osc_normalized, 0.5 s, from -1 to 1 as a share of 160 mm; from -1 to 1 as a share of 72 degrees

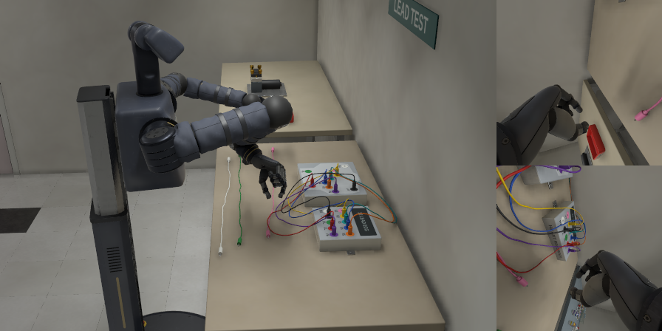R 405 -94 143, -11 -77 -63, 98 -18 5, 11, tips 15 29 124, 15 65 125, 6 44 74, -10 40 66, -21 39 60. L 572 539 142, 19 75 -63, -98 21 -5, 10, tips 15 -29 124, 15 -65 125, 6 -43 74, -10 -40 66, -21 -39 59. Base. Camera 50 -1651 1008, 16 89 -43, 98 -18 -2

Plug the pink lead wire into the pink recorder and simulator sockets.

[-0.003, -0.001, 0.001, 0.000, 0.000, 0.000, 0.78, 0.000, 0.000, 0.000, 0.000, 0.000, 0.000, 0.000, 0.000, 0.000, 0.000, 0.000, 0.000, 0.000, 0.000, 0.000, 0.000, 0.000, 0.000, 0.000, 0.000, 0.000, 0.78, 0.000, 0.000, 0.000, 0.000, 0.000, 0.000, 0.000, 0.000, 0.000, 0.000, 0.000, 0.000, 0.000, 0.000, 0.000, -0.314, -0.001, 0.011]
